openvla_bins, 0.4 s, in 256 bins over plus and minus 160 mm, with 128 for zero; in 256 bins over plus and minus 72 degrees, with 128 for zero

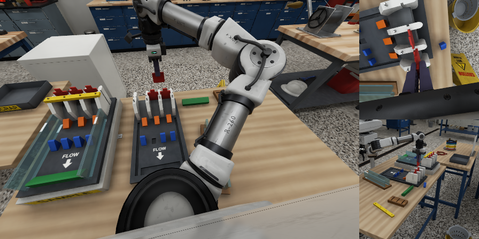R -98 -208 529, 0 62 79, -18 -77 61, 4. Base. Head -10 52. Camera 509, 0 -62 -78

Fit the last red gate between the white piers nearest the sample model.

63 155 128 128 128 128 1 128 128 128 128 128
